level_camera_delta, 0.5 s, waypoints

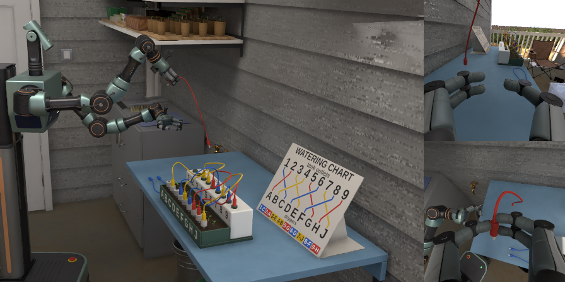R -166 419 2361, 48 77 42, 60 6 -80, 6, tips 0 -13 128, 12 10 130, -12 11 130. L -172 666 2470, 44 14 -89, -90 0 -44, 28, tips 0 23 130, 12 -22 131, -12 -22 131. Base. Camera 842, 1 28 96, 100 -2 0

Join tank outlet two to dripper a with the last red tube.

R495441496504494484494t500512493i500491495m500488494 L500500500t500500500i500499500m500499500 B500500500
